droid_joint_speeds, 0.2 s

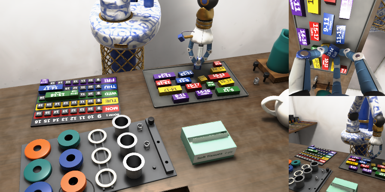R joints -54 34 1 108 -9 35 -110, 338 363 78, 9 -1 -100, -99 14 -9, 25, tips 0 -34 147, 11 7 147, -12 7 147. Torso joints 495. Base. Camera 1272 171 706, -75 -2 -66, -4 100 1

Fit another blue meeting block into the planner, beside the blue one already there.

[-0.06, -0.04, -0.56, -0.02, 0.52, 0.20, 0.99, 0.93, 0.000, 0.000, 0.000, 0.000, 0.000, 0.000, 0.000, 0.000, 0.000, 0.005, 0.000, 0.000, 0.00]
